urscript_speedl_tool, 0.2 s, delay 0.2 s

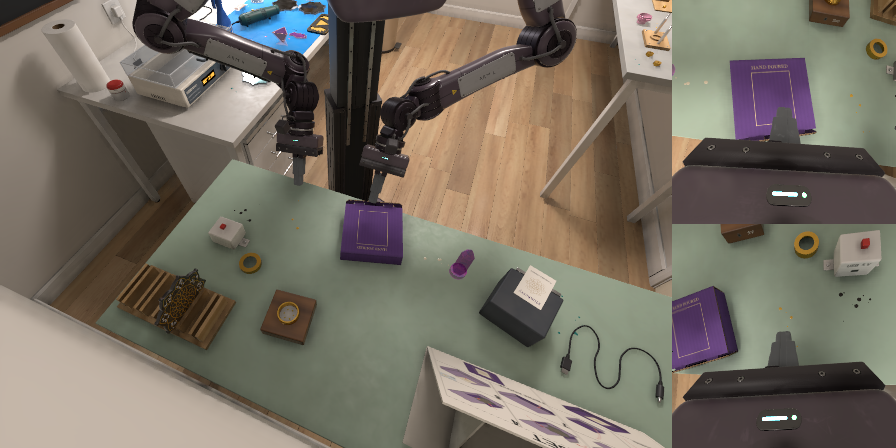R -104 653 595, -9 84 -53, -95 9 30, 0. L 90 652 534, -24 81 -53, -95 -9 30, 0. Base. Camera 757, -1 82 57, 100 1 0

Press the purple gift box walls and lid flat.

speedl(in_tool([0.000, 0.003, 0.000, 0.00, 0.00, 0.00]), a=5) # right
rq_move(255) # right
speedl(in_tool([0.015, -0.156, -0.023, -0.16, 0.16, -0.45]), a=5) # left
rq_move(199) # left
set_base([0.000, 0.000, 0.00])
